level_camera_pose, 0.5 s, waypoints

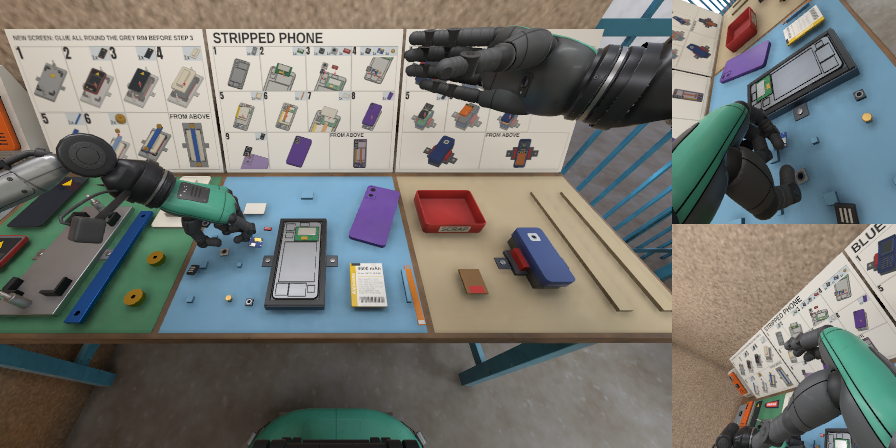R 99 83 299, -100 2 0, 1 10 100, 96, tips 15 -12 123, 21 106 124, 4 106 125, -13 107 122, -28 104 102. L -196 371 266, 0 100 1, -98 0 -19, 10, tips 18 -30 106, 18 -65 108, 6 -44 74, -10 -40 66, -21 -39 60. Base. Head 0 38. Camera 1220, 0 76 64, 100 0 0
R525521325400502500501510600096t500500500i500500500m500500500r500500500l500500500 L451593316500600501402500481010t500500500i500500500m500500500r500500500l500500500 B500500500 E500500

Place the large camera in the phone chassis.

L447600316500600501402500480010l500500499
